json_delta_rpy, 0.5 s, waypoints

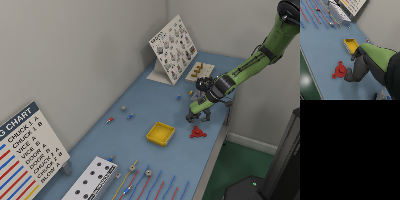R 330 -299 72, 0 1 -100, 93 -36 0, 17, tips 17 25 106, 17 70 108, 6 43 74, -10 40 66. Base. Camera 811 352 898, -28 -71 -65, -91 42 -7

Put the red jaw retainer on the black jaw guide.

{"arm": {"position": {"x": -1.2, "y": 0.2, "z": -5.9}, "rotation": {"roll": -0.5, "pitch": -0.2, "yaw": 1.0}, "grip": 0.19, "thumb": {"thumb_x": 0.0, "thumb_y": -1.1, "thumb_z": 0.0}, "index": {"index_x": -0.3, "index_y": -0.5, "index_z": -0.5}, "middle": {"middle_x": 0.2, "middle_y": 0.0, "middle_z": 0.4}, "ring": {"ring_x": 0.0, "ring_y": 0.2, "ring_z": -0.6}}}
